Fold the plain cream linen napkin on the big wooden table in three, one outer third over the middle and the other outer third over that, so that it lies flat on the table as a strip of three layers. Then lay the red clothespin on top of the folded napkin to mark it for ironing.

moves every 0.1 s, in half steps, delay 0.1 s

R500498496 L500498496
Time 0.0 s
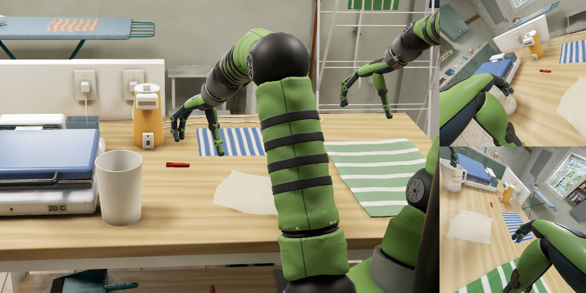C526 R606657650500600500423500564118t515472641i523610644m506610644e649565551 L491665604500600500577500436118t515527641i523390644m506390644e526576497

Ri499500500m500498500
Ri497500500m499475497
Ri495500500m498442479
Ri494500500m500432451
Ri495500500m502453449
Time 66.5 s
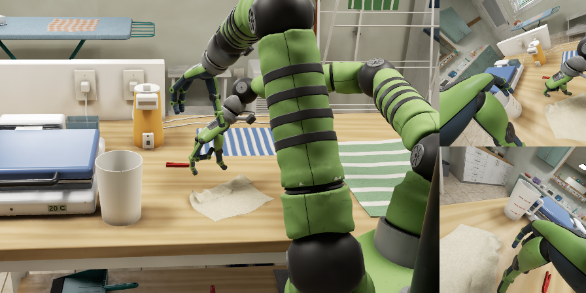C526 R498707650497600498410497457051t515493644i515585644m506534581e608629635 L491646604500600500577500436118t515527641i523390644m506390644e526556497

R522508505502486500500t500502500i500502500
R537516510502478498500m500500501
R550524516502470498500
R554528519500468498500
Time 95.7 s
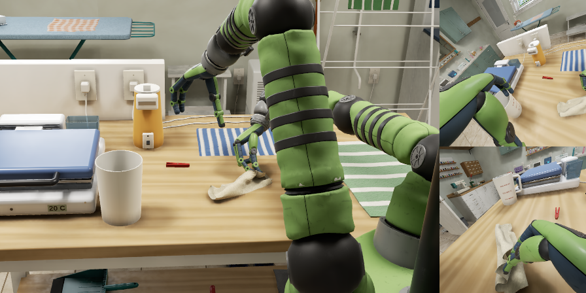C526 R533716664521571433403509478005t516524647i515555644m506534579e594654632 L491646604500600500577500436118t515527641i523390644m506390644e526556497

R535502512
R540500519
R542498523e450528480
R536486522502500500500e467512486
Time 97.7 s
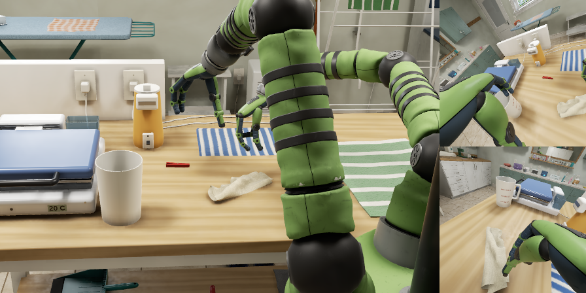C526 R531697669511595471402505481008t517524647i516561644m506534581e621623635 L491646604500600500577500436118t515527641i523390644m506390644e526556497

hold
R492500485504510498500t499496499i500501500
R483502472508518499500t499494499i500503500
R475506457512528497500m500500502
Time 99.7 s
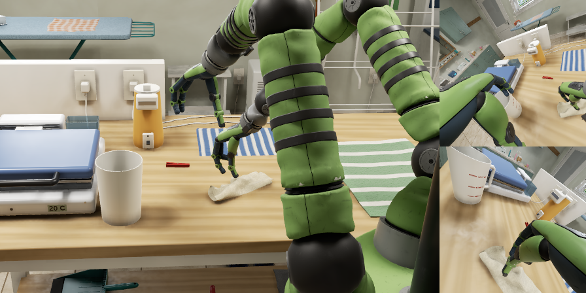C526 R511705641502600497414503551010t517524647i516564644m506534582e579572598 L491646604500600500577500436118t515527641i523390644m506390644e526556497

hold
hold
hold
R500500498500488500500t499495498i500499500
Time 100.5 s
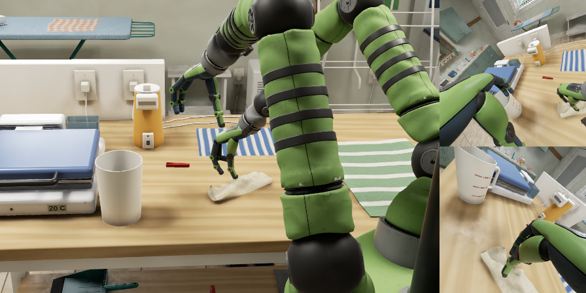C526 R512706642503600499409503541020t517517647i515570644m506534582e587575606 L491646604500600500577500436118t515527641i523390644m506390644e526556497

R502500502500472502500
R504500502500472502500
R504502502500470502500e594576574
R502502498500466504500t499495498
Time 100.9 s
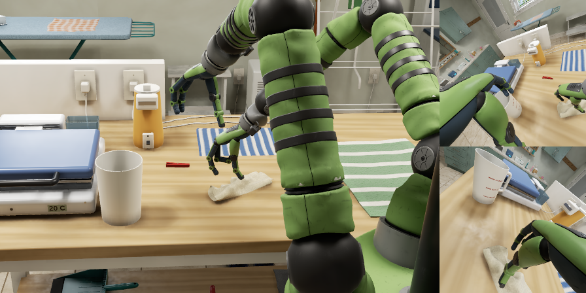C526 R512706643503600499403503525037t517505646i515580644m506534583e604586620 L491646604500600500577500436118t515527641i523390644m506390644e526556497

R502502498500460504500m500500499
R504504500500456504500
R504504502500454504500
R504504502500454504500
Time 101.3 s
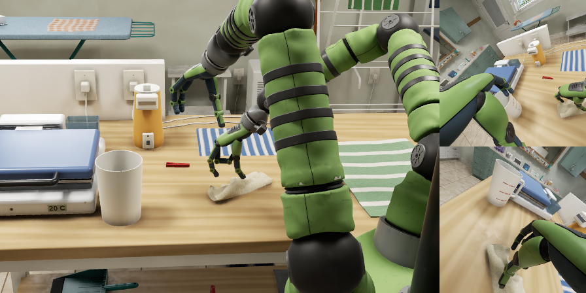C526 R513707643501600500400501501037t517505646i515580644m506534582e618604630 L491646604500600500577500436118t515527641i523390644m506390644e526556497

R502506500500454502500t498496499
R502506500500454502500m501500499
R502510500500456502500
R504522500500462502500
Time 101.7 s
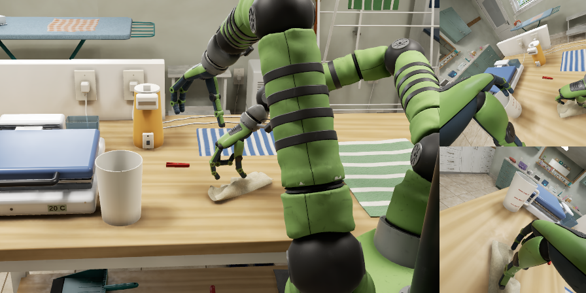C526 R513709644500600500405500470040t516502645i515580644m507534582e623620634 L491646604500600500577500436118t515527641i523390644m506390644e526556497

R504538500500472502500m500500499
R502548500500482500500
R500548498
R500534498502498500500
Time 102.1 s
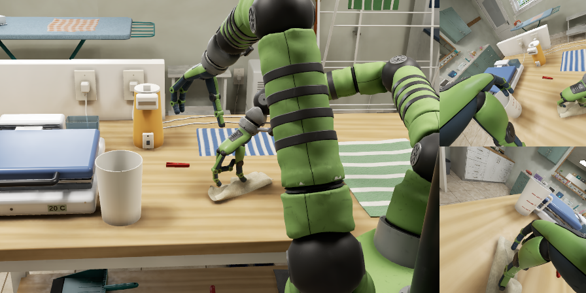C526 R514716645499600499410499457040t516502645i515580644m506534582e622630636 L491646604500600500577500436118t515527641i523390644m506390644e526556497

hold
hold
hold
hold
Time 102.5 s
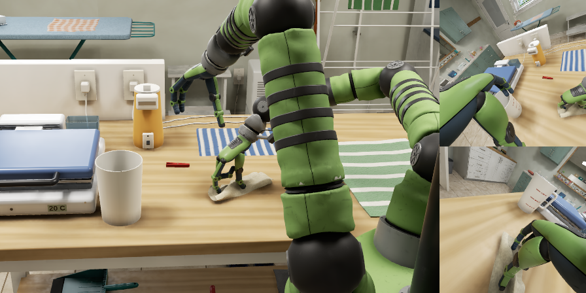C526 R514719645499600500410499457040t516502645i515580644m506534582e622631636 L491646604500600500577500436118t515527641i523390644m506390644e526556497

hold
R498500496
R498506496500500498500
R498508496
R500506496
R502504498
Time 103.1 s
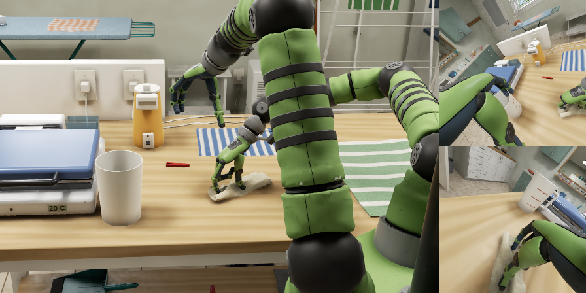C526 R514720645500600500410500457040t516502645i515580644m506534582e621631636 L491646604500600500577500436118t515527641i523390644m506390644e526556497

hold
Rt499498500
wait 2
Ri499500500
hold
Rt498497499i499503499
R500502498500504500500t499491497i500509499
R496504500500508500500t499485496i500516499
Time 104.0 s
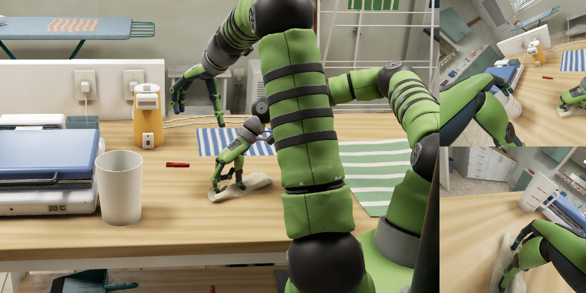C526 R514721645500600500410500457045t515498645i515583643m506534581e621631636 L491646604500600500577500436118t515527641i523390644m506390644e526556497

R494502499500512500500t499485497i500516500
R492502499500514500500t500487497i501512500
R492502499500514500500t501496499i501508500
R492502499500514500500t501502501i500504500
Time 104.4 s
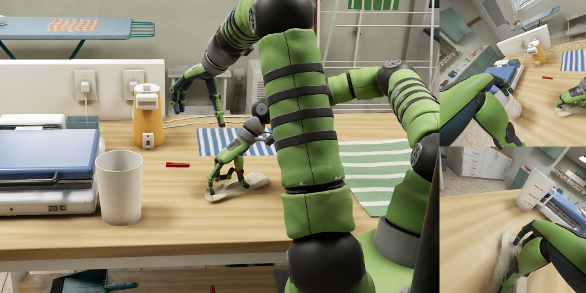C526 R513721645500600500407500464067t514483641i515598643m507534581e620629636 L491646604500600500577500436118t515527641i523390644m506390644e526556497

R492502501500514500500t501508503i500494501m500500499
R492502501502514500500t501512502i500487501m500500496
R492504501502514502500t500514502i500485501
R494504503500514502500m500500496
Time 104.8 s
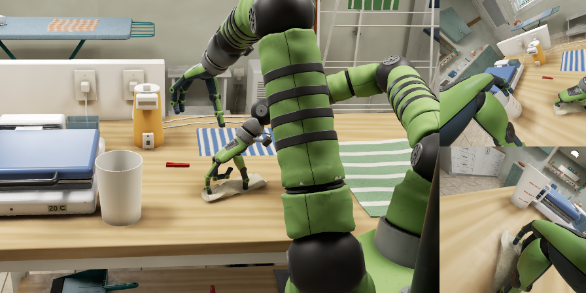C526 R511721646500600500404500471058t515490644i515592644m507534579e619626635 L491646604500600500577500436118t515527641i523390644m506390644e526556497

R496504502500512502500t500508501m500500496
R498506500t500507499m500500496
R500506498500502502500t500505498i500500499m500500496
Rt500502500i500501500m500500496
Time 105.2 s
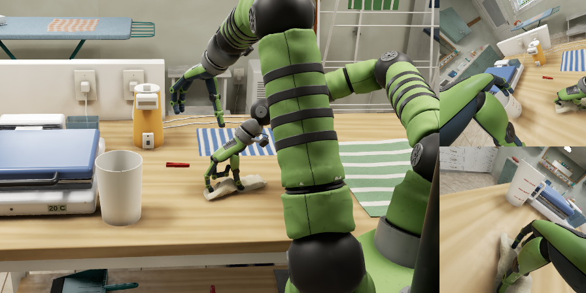C526 R510720646500600500403500477049t515495645i515584644m507534574e618624635 L491646604500600500577500436118t515527641i523390644m506390644e526556497

Rt500503500i500499500m500501498
Ri500499500m500500501
Rm500500504
Rm500500504
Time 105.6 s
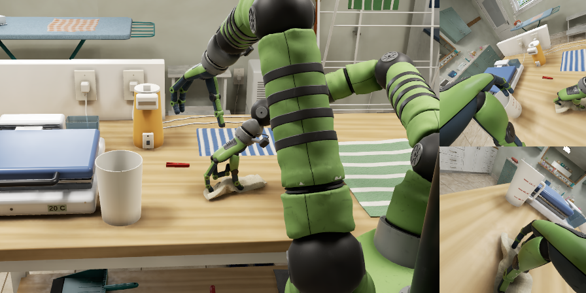C526 R510721646499600500403499477048t515496644i515584644m507534572e618624635 L491646604500600500577500436118t515527641i523390644m506390644e526556497

Rm500500504
R502488496m500500503
R502472496m500500503
R500454498500494500500
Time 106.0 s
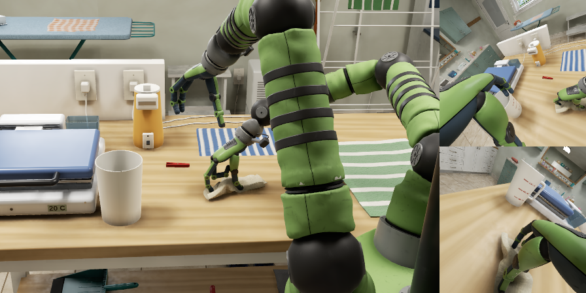C526 R510720646499600500403499477047t515497644i515584643m507534577e619623635 L491646604500600500577500436118t515527641i523390644m506390644e526556497

R500444498500486500500t500496499i500504500m500500503
R500450498500480500500t500491498i500509500
R500460498500480500500
R500476496500486500500m500500501
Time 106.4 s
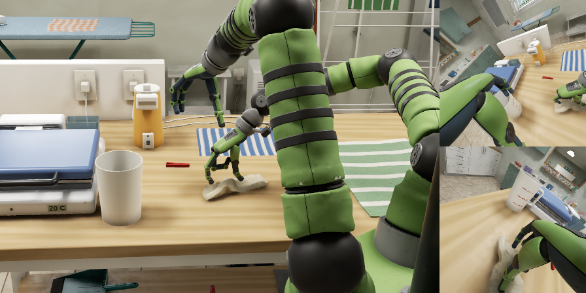C526 R510711646499600500405499468057t515491643i515591644m507534580e620622635 L491646604500600500577500436118t515527641i523390644m506390644e526556497

Rt500498500
hold
hold
hold
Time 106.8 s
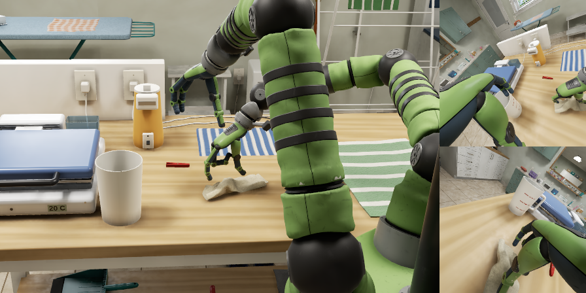C526 R510709646499600500406499465059t515489643i515593643m507534580e620622635 L491646604500600500577500436118t515527641i523390644m506390644e526556497

R513504495500490500500
R527512493500480502500
R535530492500476502500
R533546492500478502500
R521552492500486502500e509554505
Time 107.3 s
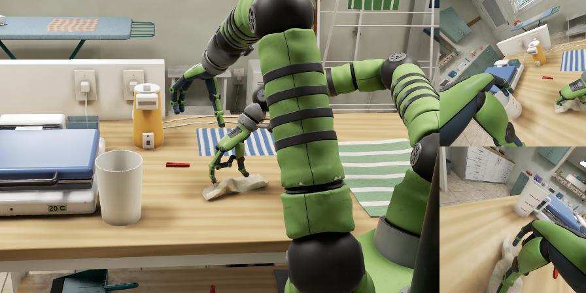C526 R515713645498600500411498455059t515489643i515593643m507534580e624628636 L491646604500600500577500436118t515527641i523390644m506390644e526556497

R509548495
R502530496500498500500
hold
hold
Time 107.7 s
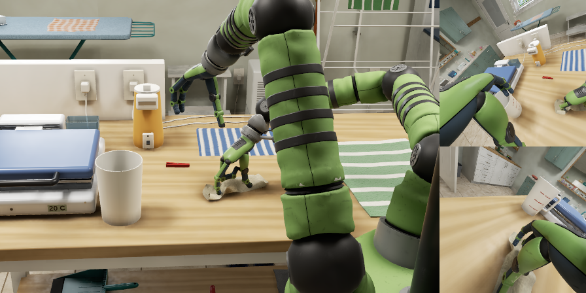C526 R516721645498600499413498451060t515489643i515593643m507534580e624634636 L491646604500600500577500436118t515527641i523390644m506390644e526556497

R500498498
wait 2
Rt500498501i500503500
R500502498t500493499i500508500
Rt501487498i500513500
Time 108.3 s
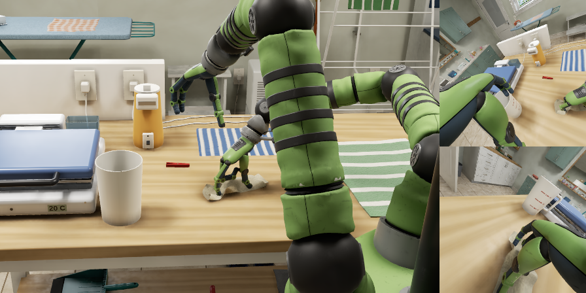C526 R516721645498600499413498451061t515488643i515594644m507534580e624634636 L491646604500600500577500436118t515527641i523390644m506390644e526556497

R500504498498500502500t501484496i500514500
Rt501487496i500510500
hold
hold
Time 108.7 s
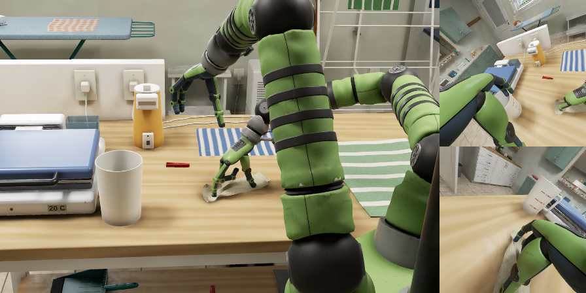C526 R516721645498600499413497451086t516471640i515610644m507534580e624635636 L491646604500600500577500436118t515527641i523390644m506390644e526556497

R500500498
R500500496t500498499
R500502496t500502502
Rt500504502
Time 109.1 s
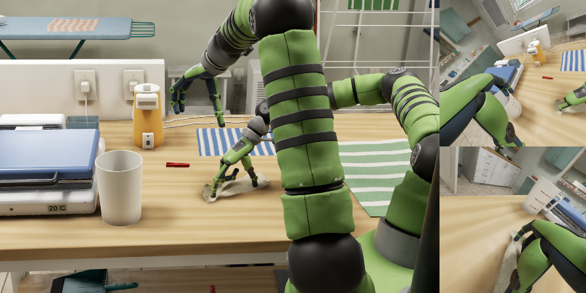C526 R516722645497600498413497451088t516469638i515610644m507534580e624635636 L491646604500600500577500436118t515527641i523390644m506390644e526556497

Rt500505502
hold
R500502498t500504502
R500502498500500502500t500505502
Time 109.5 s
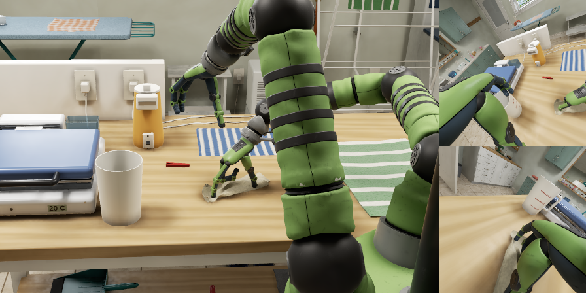C526 R516721645498600499413497451086t516472640i515611644m507534580e624635636 L491646604500600500577500436118t515527641i523390644m506390644e526556497

hold
Rt499505502
hold
Rt499504501
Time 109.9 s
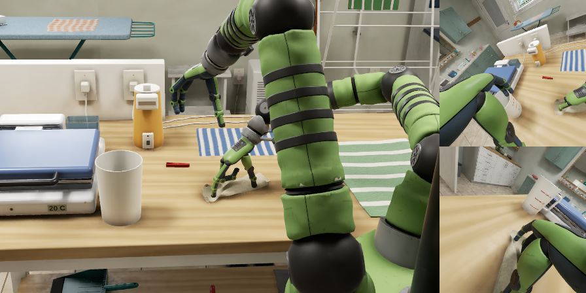C526 R516721645498600499413498451084t516473641i515611644m507534580e624634636 L491646604500600500577500436118t515527641i523390644m506390644e526556497

hold
Rt499504501
Rt500504501
Rt500505502
hold
Rt500506502
hold
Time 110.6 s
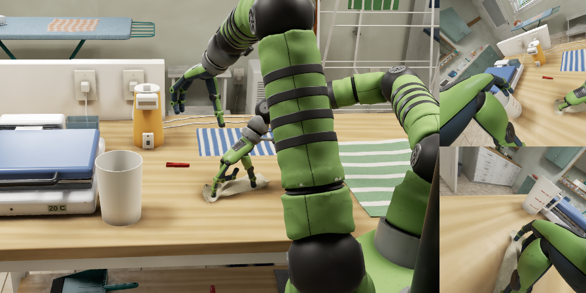C526 R516721645498600499413498451082t515475642i515611644m507534580e624634636 L491646604500600500577500436118t515527641i523390644m506390644e526556497

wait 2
Rt500503501
Rt500502501
hold
Rt500502501
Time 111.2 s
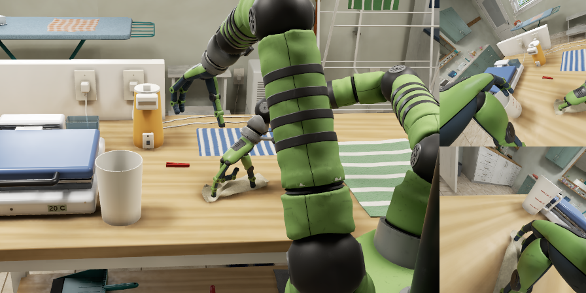C526 R516721645498600499413498451080t515477642i515611644m507534580e623634636 L491646604500600500577500436118t515527641i523390644m506390644e526556497

Rt500502500
Rt500501500
R502500496
R502484496
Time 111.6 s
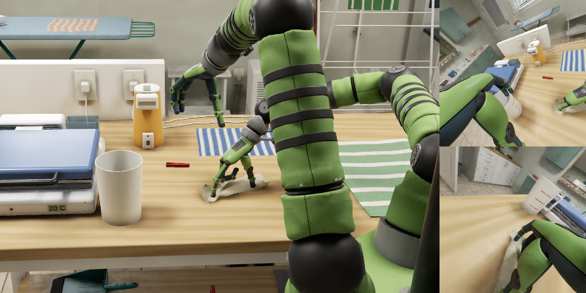C526 R516721645498600499413498451081t515476642i515611644m507534580e623634636 L491646604500600500577500436118t515527641i523390644m506390644e526556497

R500462498
R493434505t501500500
R489422511500506502500t500496499
R486438514500518500500t500495498
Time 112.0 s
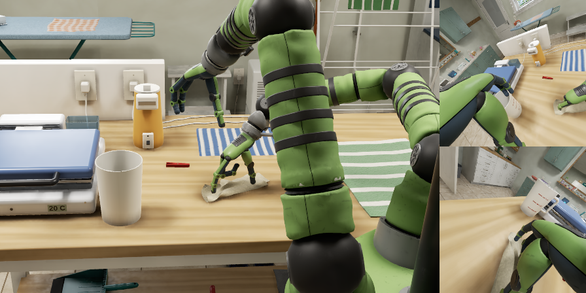C526 R515712646497600499413497451081t516476642i515611644m507534580e624629636 L491646604500600500577500436118t515527641i523390644m506390644e526556497

R488464515500532500500
R486484514498540500500
R484488516500542500500t500499500
R482490518500542498500
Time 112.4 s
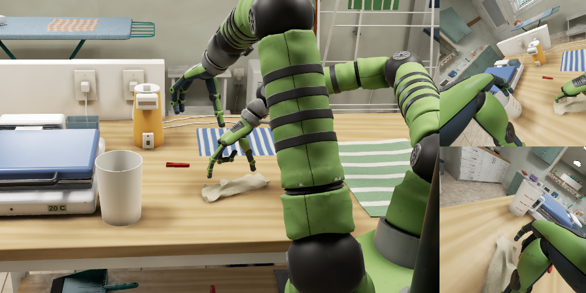C526 R513708649497600498405497468085t515473641i515611644m507534580e624621634 L491646604500600500577500436118t515527641i523390644m506390644e526556497

R479488522500542498500e475454491
R479488524500544498500
R479490524500544500500
R479488522500542500500
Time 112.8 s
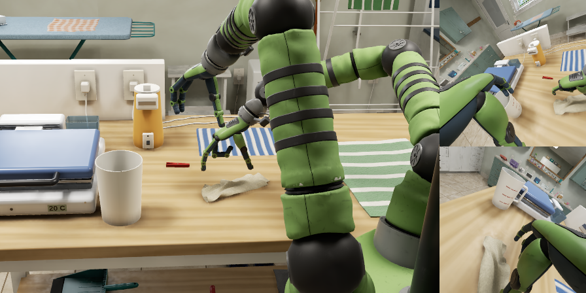C526 R510706653498600499400498495085t515472641i515611644m507534580e618611632 L491646604500600500577500436118t515527641i523390644m506390644e526556497

R479488522500542498500
R479488524500542498500
R479488524502542498500
R479488524502540500500
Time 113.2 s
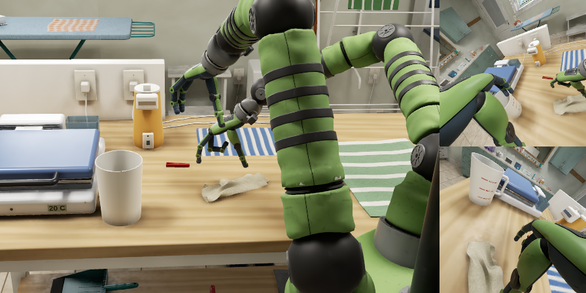C526 R506705658499600499402499521085t515472641i515611644m507534580e608600627 L491646604500600500577500436118t515527641i523390644m506390644e526556497

R480488520502538500500
R484490518500532498500
R488490513500526498500
hold
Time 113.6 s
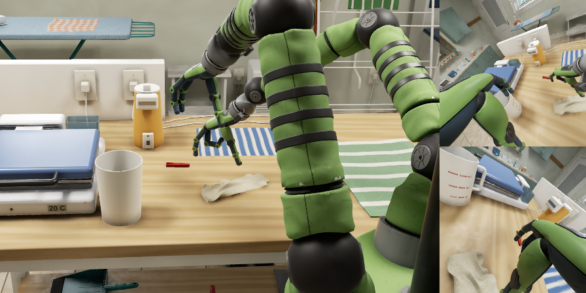C526 R502703662499600499409499542085t515472641i515611644m507534580e596591620 L491646604500600500577500436118t515527641i523390644m506390644e526556497

hold
R500498498
hold
hold
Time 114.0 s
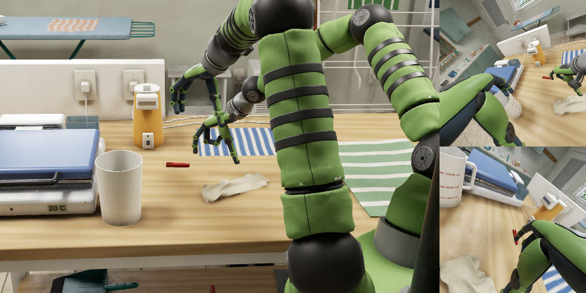C526 R502703663499600499411500546085t515472641i515611644m507534580e595590619 L491646604500600500577500436118t515527641i523390644m506390644e526556497

hold
Ri501500500m500500507
Ri504500500m499505527
Ri506500500m498539555
Ri506500500m499565553
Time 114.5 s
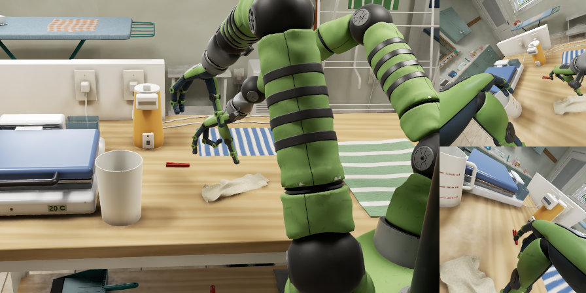C526 R502703663499600499411500546089t515472641i519611644m505541612e594590619 L491646604500600500577500436118t515527641i523390644m506390644e526556497

Ri504500500m501561533
Rm502540508
Rm501519500
hold
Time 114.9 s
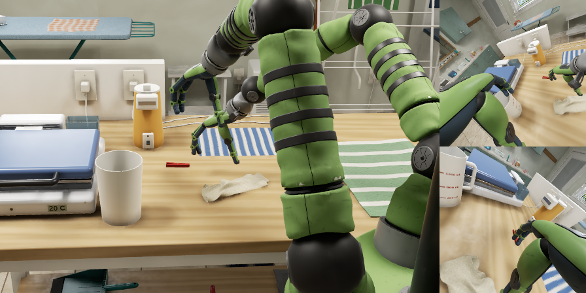C526 R502703663499600499411500546118t515472641i523611644m506606644e594590619 L491646604500600500577500436118t515527641i523390644m506390644e526556497

R498498500500502500500t500503501i500496500m500496499
R491498507500512500500t500509502i500491500m500488500
R482500514500522500500t500512503i500488500m500488500
R473500523500532498500t500511503i500488500m500488500
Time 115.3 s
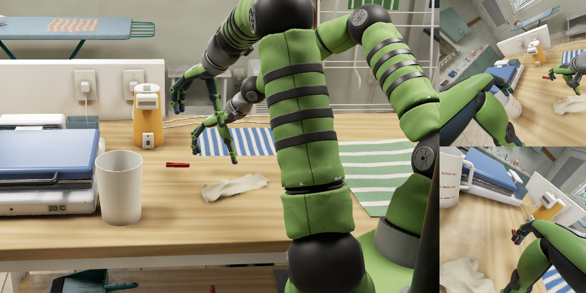C526 R501703664499600499414500551105t515480643i523602644m506599644e591589617 L491646604500600500577500436118t515527641i523390644m506390644e526556497

R466500528498538498500t500511500i500488500m500488500
R464500532498542498500i500488500m500488500
R464500534500544498500t500506499i500488500m500488500e421516466
R464500534500542498500t499506501i500488500m500488500e423522469
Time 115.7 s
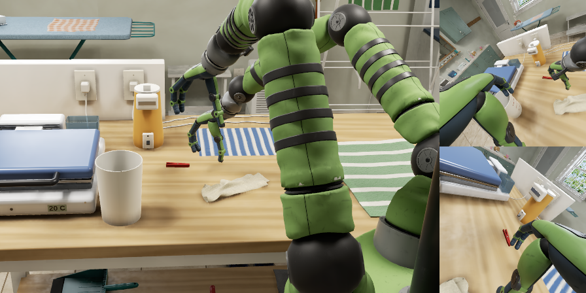C526 R494704670500600497429502571080t515490645i523586644m506584644e576589611 L491646604500600500577500436118t515527641i523390644m506390644e526556497

R463500536500542498500t500508499i500488500m500488500e429530473
R464500534500542498500t500509499i500488500m500488500e432536478
R462500532500544498500t500506500i500488500m500490500
R464500534500544498500t500509501i500495500m500495500
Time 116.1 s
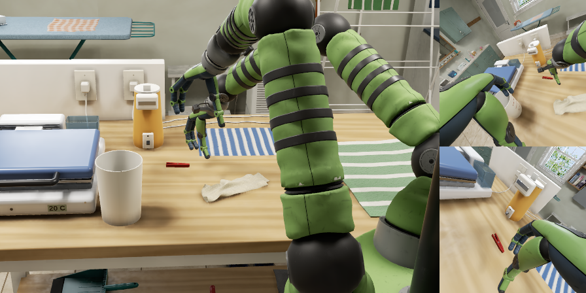C526 R488704677500600496451503587056t515499645i523571644m506569644e565595607 L491646604500600500577500436118t515527641i523390644m506390644e526556497

R464500532500544498500t500512502i500495500m500497500
R466502532500542498500t500512501
R466502528500538498500t500501500i500499500
R473500525500532498500t500503500i500496499m500498499
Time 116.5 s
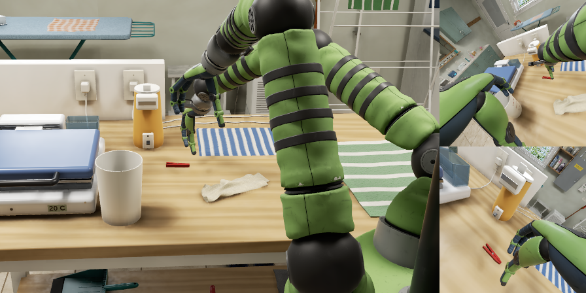C526 R481705684500600495478505597041t515510646i523567644m506566644e556606605 L491646604500600500577500436118t515527641i523390644m506390644e526556497

R478498517500524498500t500503500i500499500m501500500
R489498509500514500500t500505500m501500500
Rt500501500m500500501
Rt500504501i500498500m499499500
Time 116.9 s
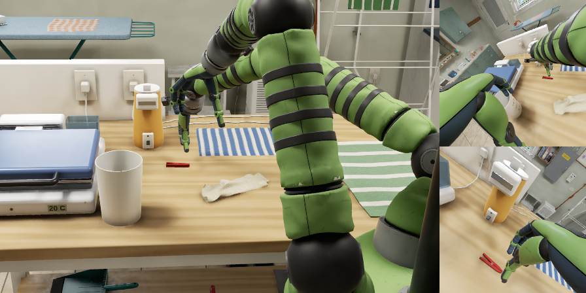C526 R479705686500600495486505599036t515515646i523565644m507566644e552613605 L491646604500600500577500436118t515527641i523390644m506390644e526556497

Rt500501500i500501500m499500500
Ri500501500
R497502496
R485518492500496500500
R473540489500494500500
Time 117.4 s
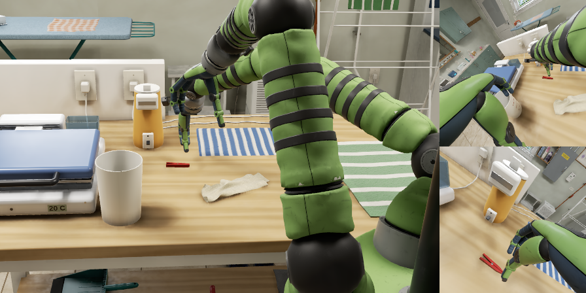C526 R477707685500600495485505599035t515516646i523566644m506566644e552614605 L491646604500600500577500436118t515527641i523390644m506390644e526556497

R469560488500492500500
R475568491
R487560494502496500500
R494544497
